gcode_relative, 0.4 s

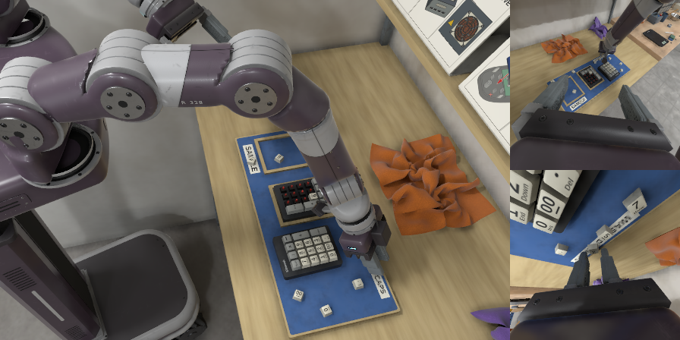R 520 -506 886, 28 -41 -87, 83 56 0, 24. L 369 -110 1161, 41 -74 -53, -87 -49 1, 94. Base. Camera 126 -725 1678, 29 54 -79, 88 -47 0

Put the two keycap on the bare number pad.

T1 G91 G1 X0.4 Y0.5 Z0.2 A0.1 B0.1 C0.0 S12.1
